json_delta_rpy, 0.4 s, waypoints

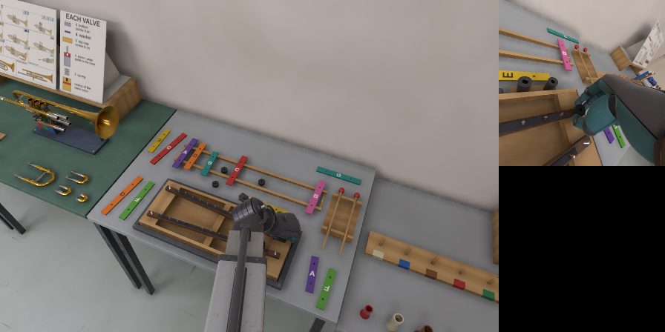R 561 287 65, 0 0 -100, 90 -44 0, 16, tips 15 32 122, 24 63 123, 5 63 122, -8 29 64, -17 31 56. Base. Camera 111 7 1000, 47 44 -76, 69 -73 1

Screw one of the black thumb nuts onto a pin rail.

{"arm": {"position": {"x": 0.0, "y": 0.8, "z": 0.8}, "rotation": {"roll": -0.5, "pitch": -0.4, "yaw": -55.0}, "grip": 0.02, "thumb": {"thumb_x": 1.9, "thumb_y": 16.3, "thumb_z": -6.4}, "index": {"index_x": -2.1, "index_y": -10.5, "index_z": -2.9}, "middle": {"middle_x": 0.0, "middle_y": -9.9, "middle_z": -4.0}, "ring": {"ring_x": -0.2, "ring_y": 0.3, "ring_z": -1.1}, "little": {"little_x": 0.6, "little_y": -0.3, "little_z": 1.4}}, "base": {"forward": 0.1, "left": -0.4, "turn_left": 0.0}}
